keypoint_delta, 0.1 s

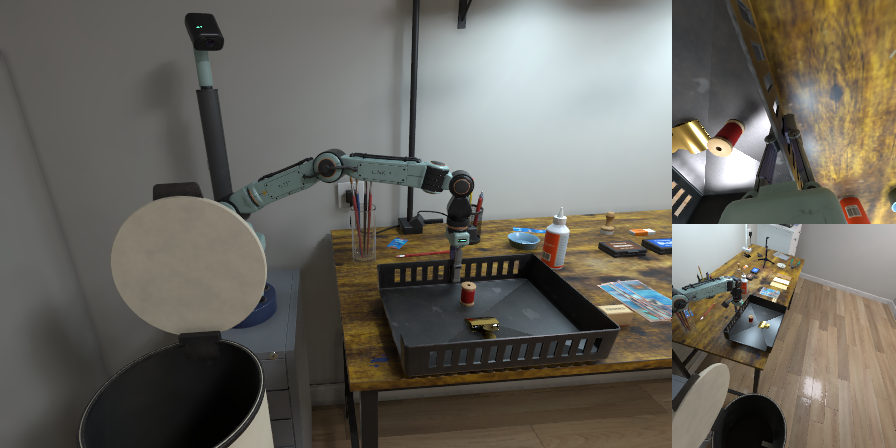R 242 409 729, 0 100 -3, -7 3 100, 3. Camera 458, -2 36 93, 100 4 0

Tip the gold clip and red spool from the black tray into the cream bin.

R500464503500500496500500487
